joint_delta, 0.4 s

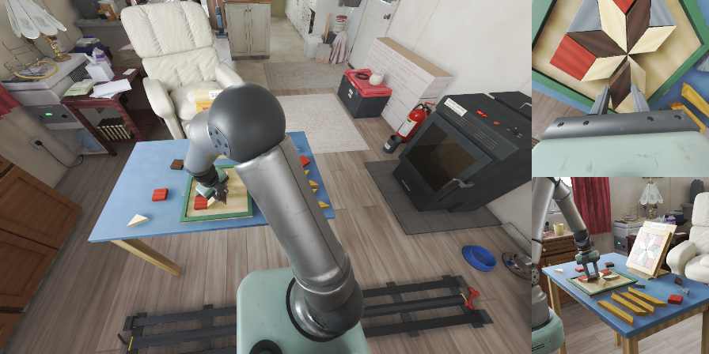R joints -40 31 0 111 -18 38 9, 435 279 62, 14 -13 -98, 70 -69 19, 38. Torso joints 464. Base. Camera 8 142 689, 62 -6 -78, -10 -99 0

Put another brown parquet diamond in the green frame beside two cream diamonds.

R498519495500497482509494 B500500500
